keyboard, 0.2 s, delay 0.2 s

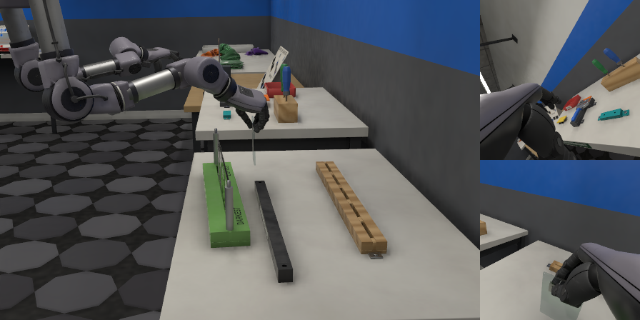R 29 309 1411, 10 89 44, 98 -17 13, 0, tips 16 41 124, 21 54 126, 5 53 125, -11 51 121, -29 49 109. L -253 245 1981, 32 80 51, -62 59 -52, 96, tips 15 12 123, 26 -105 124, 5 -106 125, -16 -106 122, -40 -102 103. Base. Camera 472, 0 28 96, 100 2 0

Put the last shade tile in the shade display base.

R> a11 f3 w1
